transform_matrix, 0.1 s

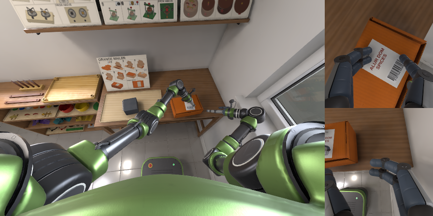R 487 -456 950, 65 4 -76, 8 -100 1, 76, tips 0 -104 126, 12 -8 133, -12 -14 134. L 597 -251 912, 28 -45 -85, -87 -49 -3, 61, tips 0 55 145, 12 -23 147, -12 -23 146. Base. Head -2 60. Camera 101 -5 1665, 50 -2 -87, -3 -100 0
right matrix: 0.758 0.082 0.647 0.487 0.071 -0.997 0.043 -0.456 0.649 0.013 -0.761 0.950; gripper: 0.076; thumb: 0.000 -0.104 0.126; index: 0.012 -0.008 0.133; middle: -0.012 -0.014 0.134
left matrix: 0.400 -0.872 0.282 0.597 -0.747 -0.488 -0.451 -0.251 0.531 -0.031 -0.847 0.912; gripper: 0.061; thumb: 0.000 0.055 0.145; index: 0.012 -0.023 0.147; middle: -0.012 -0.023 0.146
base: 0.000 0.000 0.000
head: -0.034 1.046

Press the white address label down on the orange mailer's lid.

right matrix: 0.758 0.082 0.647 0.487 0.071 -0.997 0.043 -0.456 0.649 0.014 -0.761 0.950; gripper: 0.075; index: 0.012 -0.008 0.132
left matrix: 0.332 -0.912 0.240 0.575 -0.781 -0.408 -0.473 -0.256 0.529 -0.031 -0.848 0.911; thumb: 0.000 0.055 0.146; middle: -0.012 -0.023 0.145
head: -0.037 1.044
